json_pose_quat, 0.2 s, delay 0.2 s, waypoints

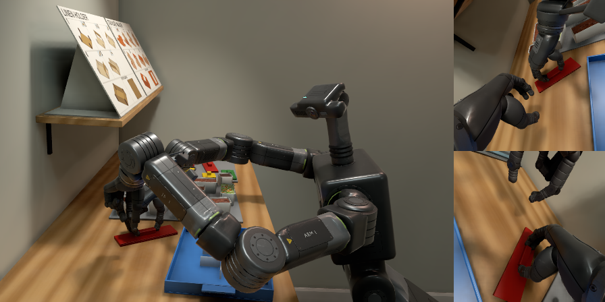R 613 170 874, 0 0 -100, 77 64 0, 42, tips 16 16 124, 24 74 125, 6 73 125, -10 43 56, -22 42 51. L 612 292 954, 0 -1 -100, -64 76 0, 35, tips 15 -22 125, 24 -72 125, 6 -72 125, -10 -40 66, -21 -39 60. Base. Camera 306 1130 1365, 10 -96 -25, -99 -12 7
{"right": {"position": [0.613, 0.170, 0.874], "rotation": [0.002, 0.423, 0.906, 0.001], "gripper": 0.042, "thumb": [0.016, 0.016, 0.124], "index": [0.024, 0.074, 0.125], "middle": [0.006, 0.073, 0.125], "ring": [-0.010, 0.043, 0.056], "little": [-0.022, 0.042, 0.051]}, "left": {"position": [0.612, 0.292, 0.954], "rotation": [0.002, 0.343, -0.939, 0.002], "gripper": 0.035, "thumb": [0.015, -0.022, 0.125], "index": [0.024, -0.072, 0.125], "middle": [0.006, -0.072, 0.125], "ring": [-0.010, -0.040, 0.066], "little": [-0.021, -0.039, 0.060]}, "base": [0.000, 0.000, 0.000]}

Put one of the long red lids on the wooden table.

{"right": {"position": [0.613, 0.168, 0.873], "gripper": 0.028, "thumb": [0.018, 0.037, 0.120], "index": [0.023, 0.064, 0.123], "middle": [0.006, 0.063, 0.122], "ring": [-0.010, 0.043, 0.055], "little": [-0.021, 0.042, 0.051]}, "left": {"position": [0.612, 0.291, 0.954], "rotation": [0.001, 0.343, -0.939, 0.002], "thumb": [0.015, -0.021, 0.125], "ring": [-0.010, -0.040, 0.065]}}
